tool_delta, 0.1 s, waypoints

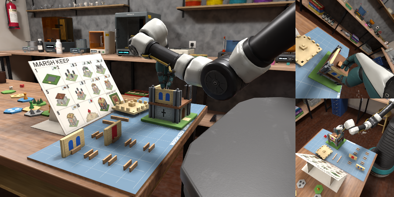R 68 185 863, 2 100 0, 54 -1 84, 18, tips 15 31 124, 25 63 125, 7 64 125, -10 43 57, -22 42 51. Base. Camera 357, 0 27 96, 100 0 0

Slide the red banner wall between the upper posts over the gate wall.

R504483490500500486507t500496500i499503500m500503500r500498506l501498505 B500500500
